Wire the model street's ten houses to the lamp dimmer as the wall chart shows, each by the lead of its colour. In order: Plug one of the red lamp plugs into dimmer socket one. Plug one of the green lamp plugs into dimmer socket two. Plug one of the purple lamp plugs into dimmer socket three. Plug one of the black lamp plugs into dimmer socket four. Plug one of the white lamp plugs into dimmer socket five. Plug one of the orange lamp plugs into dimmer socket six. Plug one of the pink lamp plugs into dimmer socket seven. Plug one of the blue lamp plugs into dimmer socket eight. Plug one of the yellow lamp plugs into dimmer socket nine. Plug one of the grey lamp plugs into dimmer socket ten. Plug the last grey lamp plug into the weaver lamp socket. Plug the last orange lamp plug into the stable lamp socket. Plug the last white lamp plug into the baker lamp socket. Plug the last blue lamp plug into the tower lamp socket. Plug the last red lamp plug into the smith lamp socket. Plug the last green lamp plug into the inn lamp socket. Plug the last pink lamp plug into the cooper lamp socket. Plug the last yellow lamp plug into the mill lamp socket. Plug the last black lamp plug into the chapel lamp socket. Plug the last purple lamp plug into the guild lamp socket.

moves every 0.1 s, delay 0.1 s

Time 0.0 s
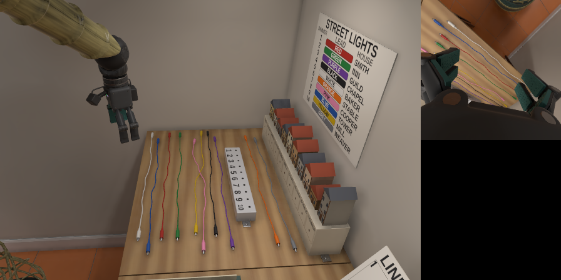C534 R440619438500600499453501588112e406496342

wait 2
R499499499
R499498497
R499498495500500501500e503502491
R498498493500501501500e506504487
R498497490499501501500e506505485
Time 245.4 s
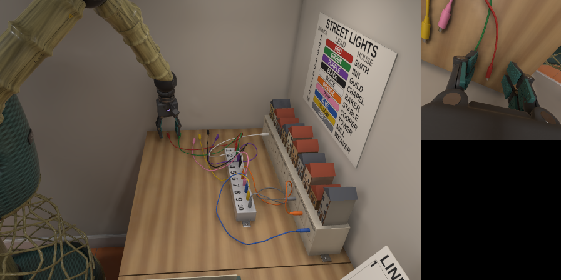C534 R459671521499600502404500472060e428521448

R501500499
hold
hold
R499500500500500500460
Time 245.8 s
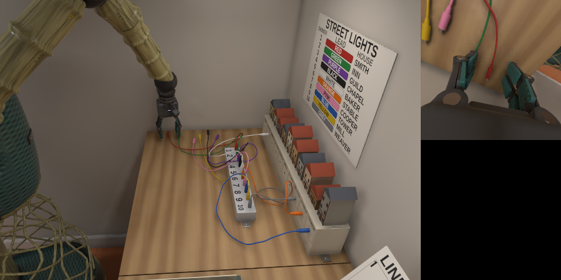C534 R460671521499600502404500472060e428521448

R499502499500499500460
R499504499500498500460
R499506499500498500500
R500506500
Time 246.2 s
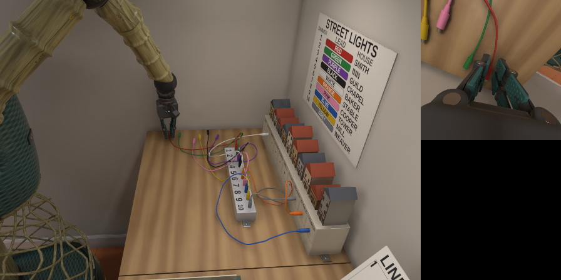C534 R459673521499600502405500470017e429522448

R500506500
R500505500
R499505500
R500505500
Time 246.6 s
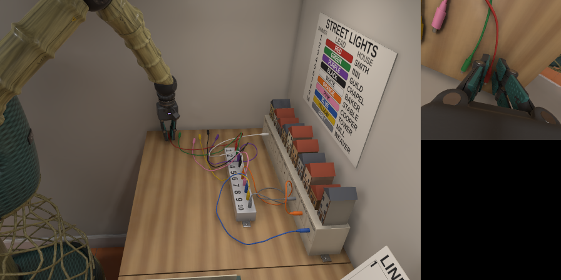C534 R459675521499600502405500469017e429524449

R500506500
R500506501
R500500500
hold
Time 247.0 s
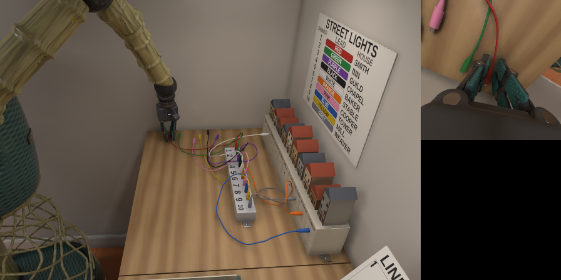C534 R459676521499600502405500469017e429524450

hold
hold
hold
hold
hold
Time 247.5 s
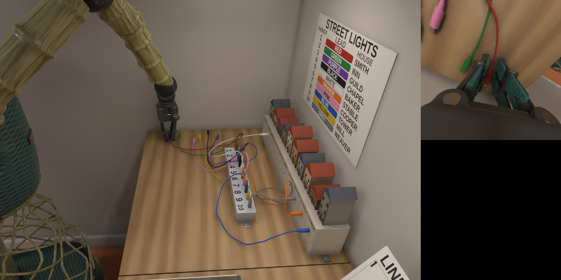C534 R459676521499600502405500469017e429524450

R500500500500500500483
hold
hold
hold
hold
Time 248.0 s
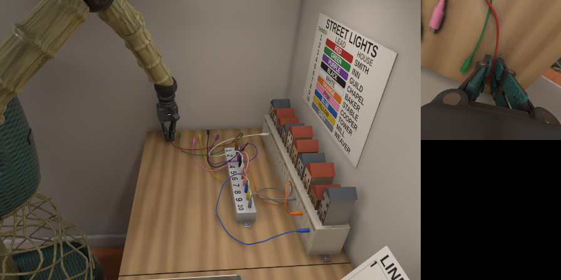C534 R459676521499600502405500469010e429524450

hold
R500492500
R500483500
R502469498500503501500
R506457497499506503500
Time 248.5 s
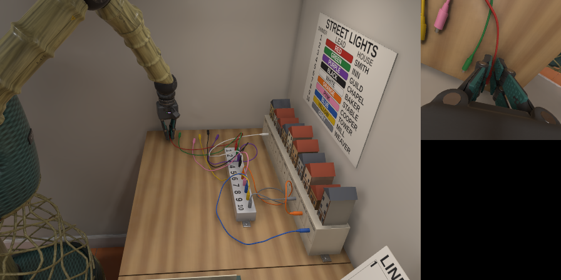C534 R459671521499600502405500470010e428520446

R512445495499510505500
R517440493499514506500
R522440491498517507500
R527445489497520507500
